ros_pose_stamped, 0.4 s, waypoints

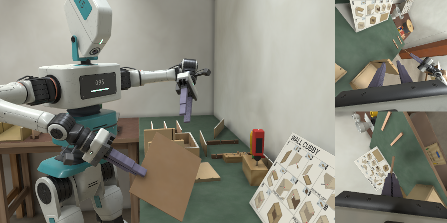R 595 -277 215, 65 51 -56, -73 24 -64, 2. L 527 69 312, 33 -66 -68, 8 -70 71, 40. Base. Camera 1190 -973 577, -57 80 -20, 82 58 -2
right_pose: {position: {x: 0.5950, y: -0.2768, z: 0.2155}, orientation: {x: -0.615, y: 0.633, z: -0.050, w: 0.468}}
right_gripper: {position: 0.0020}
left_pose: {position: {x: 0.5268, y: 0.0690, z: 0.3122}, orientation: {x: 0.910, y: 0.101, z: 0.139, w: 0.377}}
left_gripper: {position: 0.0400}
base: {forward: 0.0000, left: 0.0000, turn_left: 0.000}

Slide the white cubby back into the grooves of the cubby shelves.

right_pose: {position: {x: 0.5950, y: -0.2767, z: 0.2163}, orientation: {x: -0.613, y: 0.632, z: -0.050, w: 0.471}}
right_gripper: {position: 0.0000}
left_pose: {position: {x: 0.5755, y: -0.0165, z: 0.3077}, orientation: {x: 0.861, y: 0.315, z: 0.081, w: 0.391}}
